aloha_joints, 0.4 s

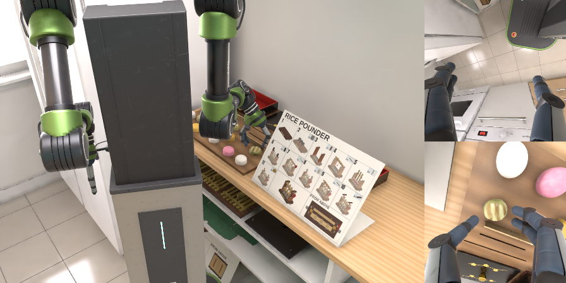R joints 23 -13 99 -42 -94 -81, 303 -405 66, -3 -4 -100, 54 84 -5, 55, tips 0 -37 145, 12 35 147, -12 35 147. L joints 3 -49 131 0 -108 0, 145 224 124, 25 1 -97, -97 -5 -25, 126, tips 0 75 145, 12 -74 147, -12 -74 147. Torso joints 837. Base. Camera -1011 -32 987, 82 -12 -56, -16 -99 -2
[0.057, -0.847, 2.279, -0.002, -1.880, -0.004, 1.00, 0.000, 0.075, 0.145, 0.012, -0.074, 0.147, -0.012, -0.074, 0.147, 0.406, -0.227, 1.735, -0.737, -1.640, -1.406, 0.43, 0.000, -0.037, 0.145, 0.012, 0.035, 0.147, -0.012, 0.035, 0.147, 0.837, 0.000, 0.000, 0.000]

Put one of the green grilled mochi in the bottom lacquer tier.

[0.057, -0.847, 2.279, -0.002, -1.880, -0.004, 1.00, 0.000, 0.075, 0.145, 0.012, -0.074, 0.147, -0.012, -0.074, 0.147, 0.411, -0.215, 1.646, -0.733, -1.579, -1.370, 0.44, 0.000, -0.037, 0.145, 0.012, 0.035, 0.147, -0.012, 0.036, 0.147, 0.837, 0.000, 0.000, 0.000]
